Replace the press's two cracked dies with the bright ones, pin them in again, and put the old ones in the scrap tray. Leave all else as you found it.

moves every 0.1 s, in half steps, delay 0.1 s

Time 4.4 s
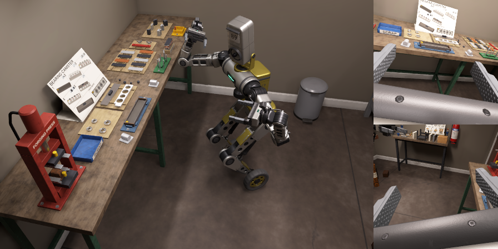C542 R507736688494507400406467504110e488800751 L549744543411507545544494589110e615802552

hold
R500498500 L500496500
R500490500e500490500 L500490500e500490500
R500478500e500478500 L500478500e500478500
R500468500e500468500 L500468500e500468500
R500458500e500458500 L500460500e500460500
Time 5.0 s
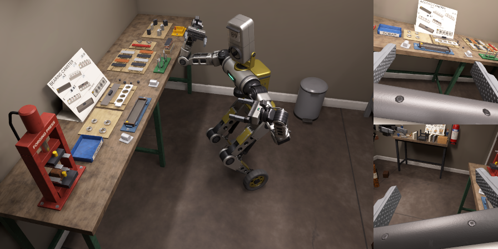C542 R507731688494507400406467504110e488796751 L549740543411507545544494589110e615797552

R500450500e498450501 L500450500e502452499
R500450500e498450501 L500450500e502452499
R500458500e500458500 L500458500e500458500
R500460500e500460500 L500460500e500460500
R500462500e500464500 L500462500e500462500
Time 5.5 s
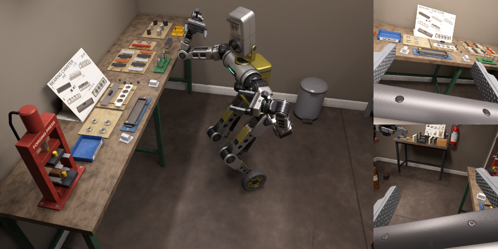C542 R507719688494507400406467504110e488783751 L549728543411507545544494589110e616785552

R500462500e500462500 L500462500e500460500
R500458500e500458500 L500458500e500458500
R500460500e500460500 L500460500e500460500
R500462500e500462500 L500462500e500462500
R500464500e500464500 L500464500e500464500
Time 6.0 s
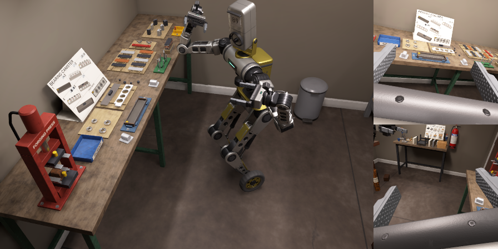C542 R507708688494507400406467504110e488773751 L549717543411507545544494589110e616774552

R500464500e500464500 L500464500e500464500
R500464500e500464500 L500464500e500464500
R500464500e500464500 L500464500e498464501
R500460500e500460500 L500460500e500460500
R500462500e500462500 L500462500e500462500
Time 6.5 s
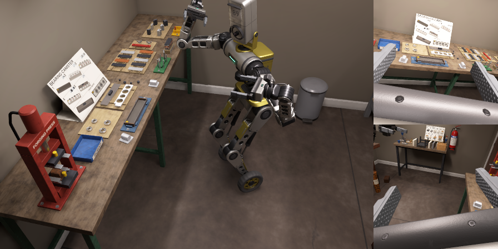C542 R507698688494507400406467504110e488763751 L549707543411507545544494589110e616764552

R500464500e500464500 L500464500e500464500
R500464500e500464500 L500464500e500464500
R500462500e500464500 L500464500e500464500
R500462500e500462500 L500462500e500462500
R500464500e500464500 L500464500e500464500
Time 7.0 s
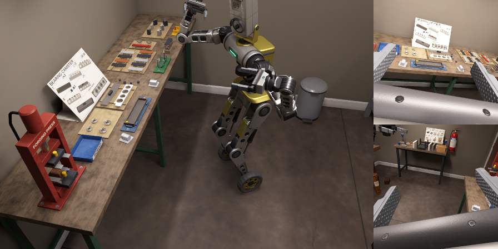C542 R507688688494507400406467504110e488752751 L549697543411507545544494589110e616754552

R500470500e502472499 L500470500e498470501
R500480500e503482498 L500480500e497480502
hold
hold
L500498500
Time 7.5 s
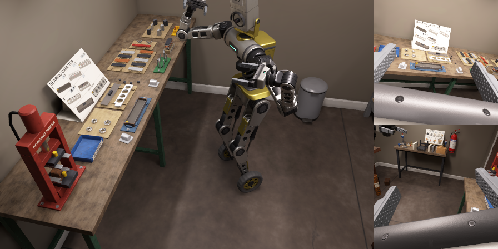C542 R507684688494507400406467504110e488749750 L549693543411507545544494589110e615750552

L500496500
hold
R500498500
B501500505
B503500513
B505500524
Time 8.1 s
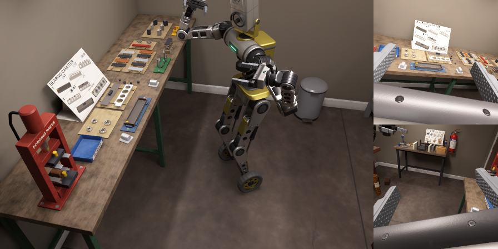C542 R506683687495507400406467503110e487748749 L550692542410507544544494590110e617750552

R499500498 B507500535
L502500499 B508500545
B510501553
L502500499 B512501561
R501500497 B514501567
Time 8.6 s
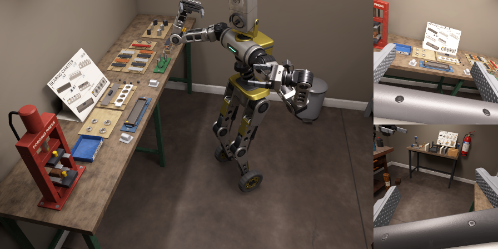C542 R502683672510507401406467488110e472748728 L568692536405507529529494596110e634750557

L502500499 B514501572
B515501576
B515501580
B516501581
R499500498 B516501580
